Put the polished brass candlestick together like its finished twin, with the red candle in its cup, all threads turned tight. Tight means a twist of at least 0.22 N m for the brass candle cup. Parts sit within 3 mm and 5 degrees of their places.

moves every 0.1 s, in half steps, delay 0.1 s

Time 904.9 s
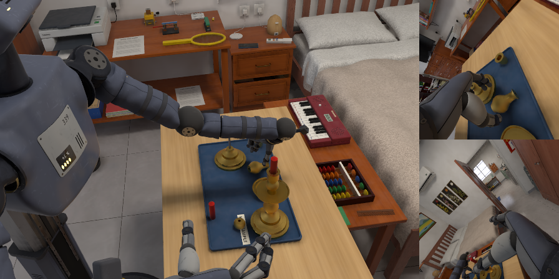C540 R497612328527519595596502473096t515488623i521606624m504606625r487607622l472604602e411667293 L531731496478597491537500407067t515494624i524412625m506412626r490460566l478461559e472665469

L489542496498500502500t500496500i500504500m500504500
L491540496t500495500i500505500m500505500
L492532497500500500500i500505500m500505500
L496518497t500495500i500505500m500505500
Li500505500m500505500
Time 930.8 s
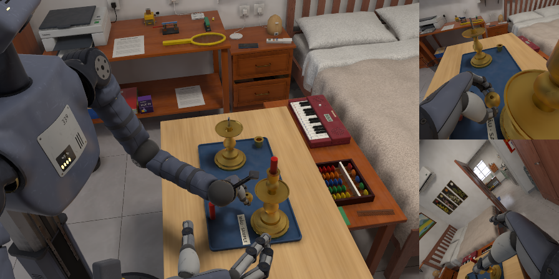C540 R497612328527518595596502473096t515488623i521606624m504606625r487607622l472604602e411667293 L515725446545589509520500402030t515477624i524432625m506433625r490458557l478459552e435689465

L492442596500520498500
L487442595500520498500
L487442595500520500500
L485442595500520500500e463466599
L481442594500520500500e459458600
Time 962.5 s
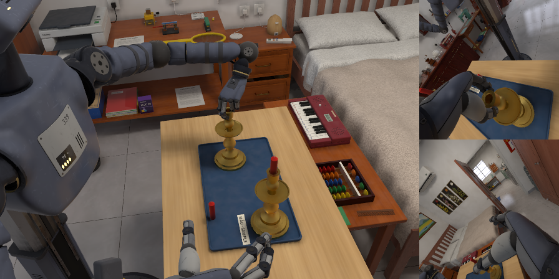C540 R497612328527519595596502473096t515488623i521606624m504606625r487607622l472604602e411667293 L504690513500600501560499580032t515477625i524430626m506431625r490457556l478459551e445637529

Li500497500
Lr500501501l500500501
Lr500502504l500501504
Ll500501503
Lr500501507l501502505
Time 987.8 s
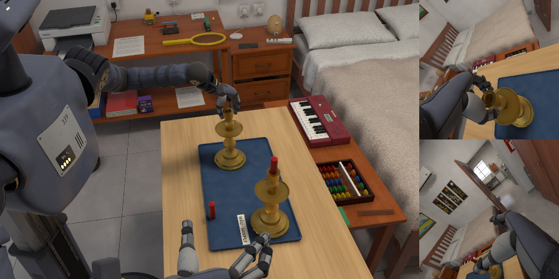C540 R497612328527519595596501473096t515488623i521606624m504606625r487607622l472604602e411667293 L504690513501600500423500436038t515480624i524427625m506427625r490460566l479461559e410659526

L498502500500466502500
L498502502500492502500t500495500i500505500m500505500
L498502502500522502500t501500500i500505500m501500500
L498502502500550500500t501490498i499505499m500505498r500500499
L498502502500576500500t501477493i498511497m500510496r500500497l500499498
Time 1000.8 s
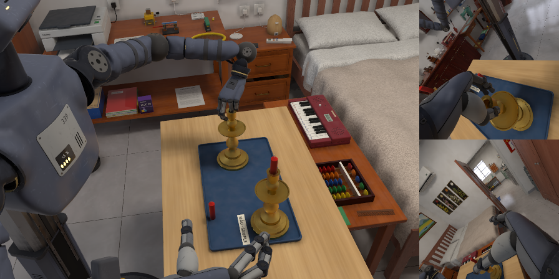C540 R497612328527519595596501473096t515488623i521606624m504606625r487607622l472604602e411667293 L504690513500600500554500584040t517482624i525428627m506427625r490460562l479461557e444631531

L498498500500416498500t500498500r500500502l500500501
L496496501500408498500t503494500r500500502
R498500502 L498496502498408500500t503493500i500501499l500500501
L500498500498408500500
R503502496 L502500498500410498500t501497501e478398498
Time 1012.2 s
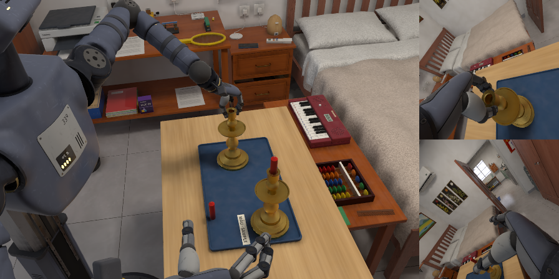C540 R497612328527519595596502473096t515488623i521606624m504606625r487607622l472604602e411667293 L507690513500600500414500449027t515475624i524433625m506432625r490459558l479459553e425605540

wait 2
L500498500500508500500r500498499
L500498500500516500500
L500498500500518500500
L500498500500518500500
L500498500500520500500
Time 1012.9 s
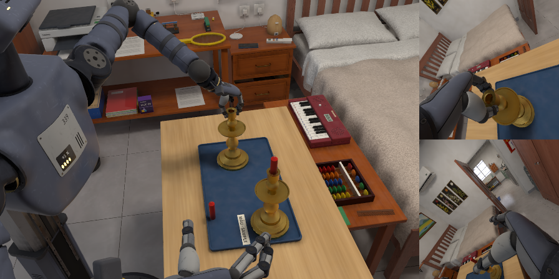C540 R497612328527519595596502473096t515488623i521606624m504606625r487607622l472604602e411667293 L507690513500600500410500457027t517474624i524432625m506433625r490457556l478459551e423604540

L500498498500520498500t499467487i498518494
L500498498
hold
L500498498500502500500t495467487
hold
hold
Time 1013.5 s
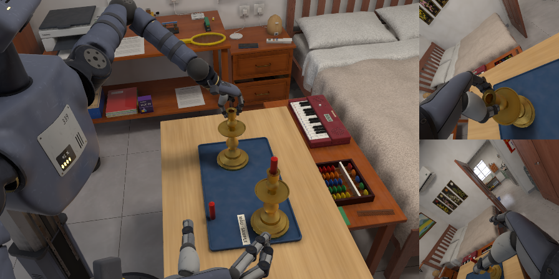C540 R497612328527519595596502473096t515488623i521606624m504606625r487607622l472604602e411667293 L507690513500600500406500467027t520474624i523432625m506433625r490457556l478459551e422602540

L500498498500510500500
L500498498500518500500t494467487
L500498498500520500500
L500498498500520500500
L500498498500518500500t492467487m500513495
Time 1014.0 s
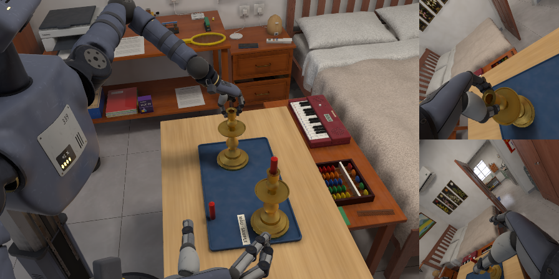C540 R497612328527519595596502473096t515488623i521606624m504606625r487607622l472604602e411667293 L507690513500600500403500477027t520474624i523432625m506434625r490457556l478459551e421601540

L500498498500514500500
Lt490467487
hold
L500498500500504500500t488467487
hold
hold
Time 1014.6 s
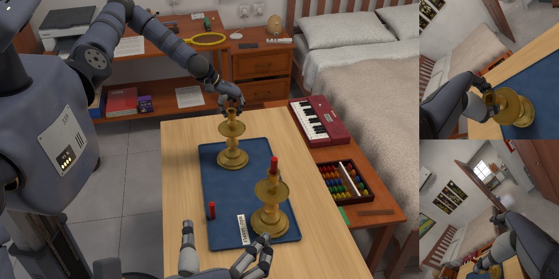C540 R497612328527519595596502473096t515488623i521606624m504606625r487607622l472604602e411667293 L507690513500600500401500484027t521475624i523432625m505434625r490457556l478459551e421600540

Lt495474491i499514496m501509496
Lt496491498i500505499m500503499
Lt500501500i500499500m500499500
Lt499502500i500498500m500498500
Lt499503500i500497500m500497500
L498500500t499503500i500496500m500496500
Lt496510500i500491500m500490500r500502504l500500503
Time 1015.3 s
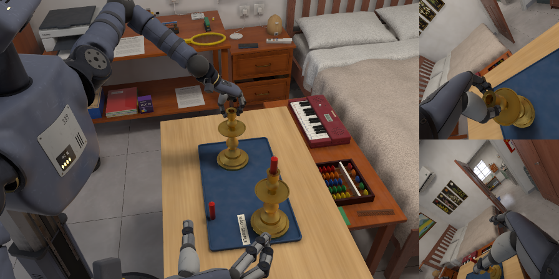C540 R497612328527519595596502473096t515488623i521606624m504606625r487607622l472604602e411667293 L507690513500600500401500485032t522478624i523430625m505432625r490457556l478459551e421600540

Lt495508500i500493500m501491501l500501503
Lt495505500r500502507l501502506
Li501499500r500500504l500501503
Lr500500503
Lt499499500r500500502l500500502
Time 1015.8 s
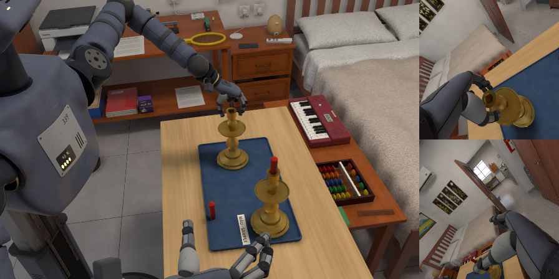C540 R497612328527519595596502473096t515488623i521606624m504606625r487607622l472604602e411667293 L507690513500600500401500485049t516486624i523422626m506422626r490459562l478460556e421600540

Lr500500502
Lr500500502
Lr500500502l501500502
L500498500t500501500i500499500m500498500
L500482500r500501501
L497466495498500500500l500501501
L486456475488506500500i500499500
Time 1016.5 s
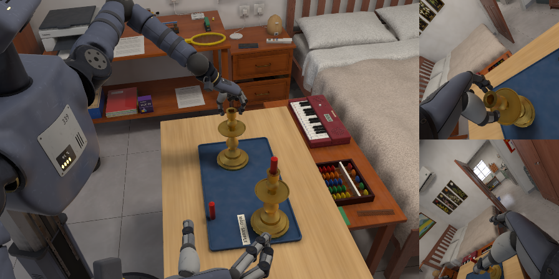C540 R497612328527519595596502473096t515488623i521606624m504606625r487607622l472604602e411667293 L507688513500600500401500485050t515486624i524421626m506420626r490459566l479460559e420599540

L473456456478510500500
L466468441472514499500
L463486434465514500500
L464506432463512501500
L465520435463510501500t500496500i500504500m500505500
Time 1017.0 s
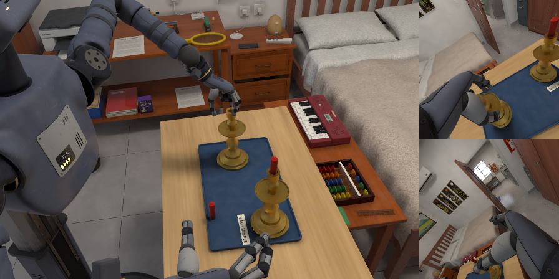C540 R497612328527518595596501473096t515488623i521606624m504606625r487607622l472604602e411667293 L499680498500597477400498495051t515486624i524420626m506420626r490460566l478461560e414592539

L468536433461508501500t500495500i500505500
L469546437463504501500t500495500i500505500m500505500
L475546449471502501500t500492499i499504499m500504499l500499499
L481542462478500500500t500498500i500501500m500502500e498556510
L486540467482498499500t500493499i500504500m500504499r500500499e488568512
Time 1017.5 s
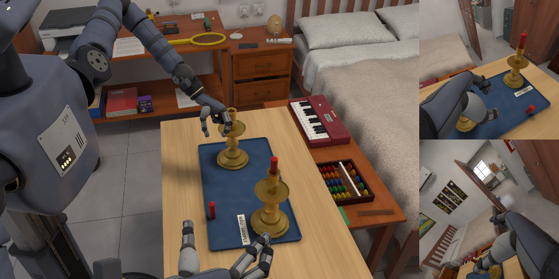C540 R497612328527519595596502473096t515488623i521606624m504606625r487607622l472604602e411667293 L492689483497587450400497501040t515480624i524426625m506426625r490460566l478461560e418595539

L488536467484498499500t500502500i500499500m500499500r500500501l501500500e490560508
Re500500500 L488532477488496500500r500500501e489550504
Re500500500 L491524484492496501500i500498500e483544503
Re500500500 L495518485494498501500e484540501
L494518487494498501500e484536499
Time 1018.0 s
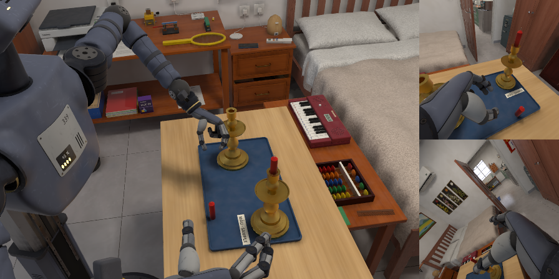C540 R497612328527519595596502473096t515488623i521606624m504606625r487607622l472604602e411667293 L489698475499579439400498499039t515480624i524426625m506426625r490460567l479461559e414610541

L494518489494498499500e488534498
L493516484494498499500e498524502
L493514482492500501500e509514498
L494518487494498501500e529496499
L499520492496494499500e538488501
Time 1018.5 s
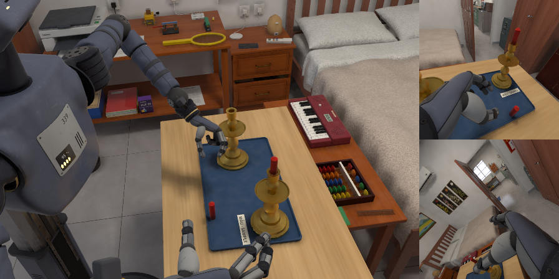C540 R497612328527519595596502473096t515488623i521606624m504606625r487607622l472604602e411667293 L487702471500575434400498498039t515480624i524426625m506426625r490460567l479461559e413617541

L499524494498494500500e543488498
L496534487496492499500e564490494
L490552468486488497500e612498478
L485572450480482496500e648526456
L483582440478476496500e639568440
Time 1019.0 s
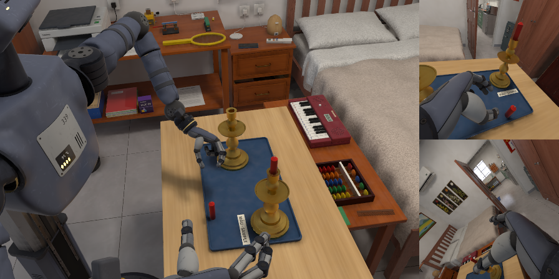C540 R497612328527519595596501473096t515488623i521606624m504606625r487607622l472604602e411667293 L486711465506569428400499491039t515480624i524426625m506426625r490460567l479461559e429615539

L483582438481474494500e599598437
L483566448485478495500e552596449
L486544463489482496500e521574465
L491522482
hold
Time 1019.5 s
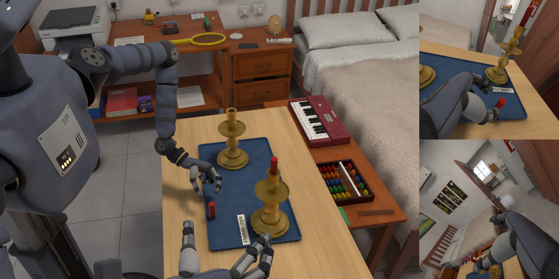C540 R497612328527519595596502473096t515488623i521606624m504606625r487607622l472604602e411667293 L483728452523558422404500472039t515480624i524426625m506426625r490460567l479461559e452635525

hold
hold
L504508489e499512496
L507516475e498526489
L508522469e499532486
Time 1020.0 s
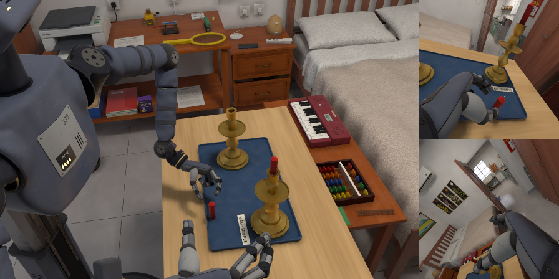C540 R497612328527519595596502473096t515488623i521606624m504606625r487607622l472604602e411667293 L484729450523558422404500472039t515480624i524426625m506426625r490460567l479461559e452638524

L508522469t500496500i500504500m500504500e499532486
L509520473i500505500
L506514479t500496500i500505500m500505500
L505508487t500496500i500505500m500505500
Li500505500m500505500
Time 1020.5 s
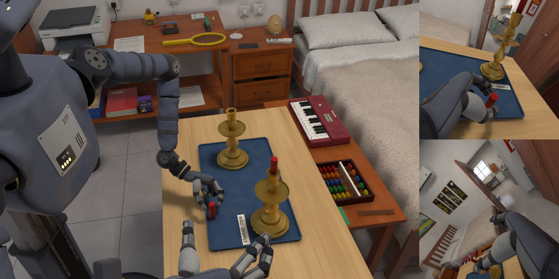C540 R497612328527519595596502473096t515488623i521606624m504606625r487607622l472604602e411667293 L485734443523558422404500472030t515476624i524431625m506430625r490460567l479461559e453645520

Lt500497500i500505500m500505500
Lt500497500i500505500m500505500
Lt499497500i500505500m500505500
Lt499497500i500505500m500505500
Lt500496500i500505500m500505500
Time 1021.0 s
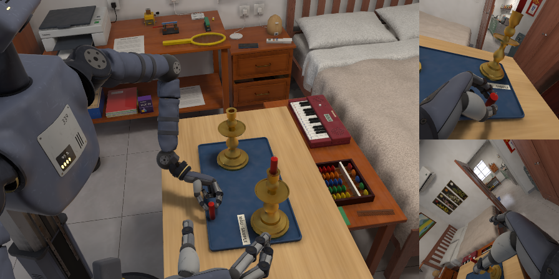C540 R497612328527519595596502473096t515488623i521606624m504606625r487607622l472604602e411667293 L486734443523558422404500472018t515472624i524439625m506438625r490460567l479461559e453646520

Lt500501500i500505500m501500500
Lt500496499i499502499m500501499r500500499
Lt501489497i499504498m500504498r500500497l500500498
Lt502482495i498506497m499507497
Lt502482495i499507497m500508497r500500497l500500497
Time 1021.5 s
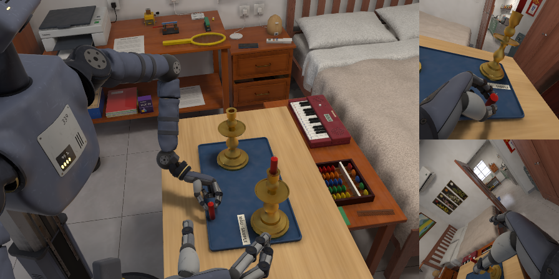C540 R497612328527519595596502473096t515488623i521606624m504606625r487607622l472604602e411667293 L486734443523558422404500472015t515471624i524441625m506440625r490460565l479461558e453646520

Li499508497r500500497
L500498500i499509497m500508497r500500497l501499498
L500486500t501484495r500500497l501499498
L500470502500498500500r500500497l501499498
L501448508
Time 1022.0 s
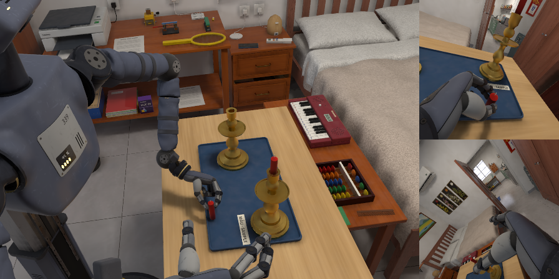C540 R497612328527519595596502473096t515488623i521606624m504606625r487607622l472604602e411667293 L486733443523558422404500472014t515470624i524441625m507440625r490460561l479460555e453645520

L500430520498496500500r500499497l500500498
L502422545498488500500
L504422566500482500500l500500498
L504426578500480500500
L504430580500480500500r499499499l500499499
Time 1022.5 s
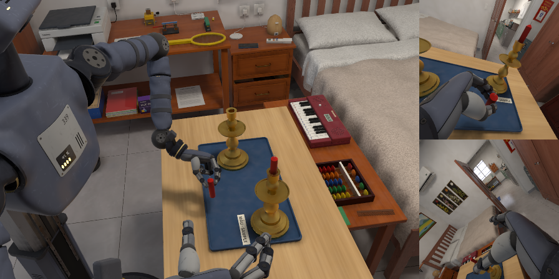C540 R497612328527518595596502473096t515488623i521606624m504606625r487607622l472604602e411667293 L487714454531558425408500462014t515470624i524441625m507440625r491459557l479459552e444631531

L503430582498480500500
L506430580498478500500
L506430580500478500500i498508498r500499499
L507432581500478500500e414430517
L511432581500478498500
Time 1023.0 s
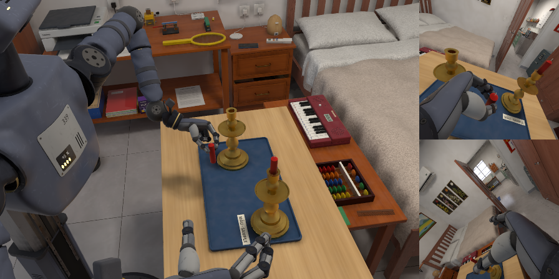C540 R497612328527518595596502473096t515488623i521606624m504606625r487607622l472604602e411667293 L488695476545558432417500444014t515470624i524441625m507440625r490458556l478458551e425611540

L514432580500478498500
L518432581500478500500
L524434580500478500500
L535438578500478500500
L545444575500478500500
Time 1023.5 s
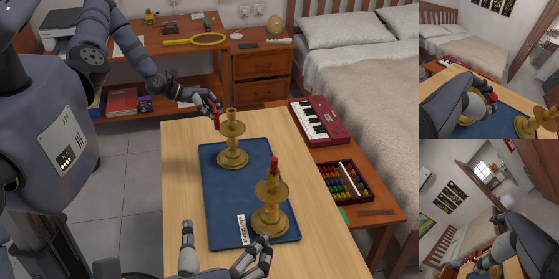C540 R497612328527518595596502473096t515488623i521606624m504606625r487607622l472604602e411667293 L493677498558558443430500429014t515470624i524441626m507440625r490458556l478458551e404595539

L553454567500480500500
L553466556500482498500
L538490537500488498500
L521510520500492500500e513516505
L506514509
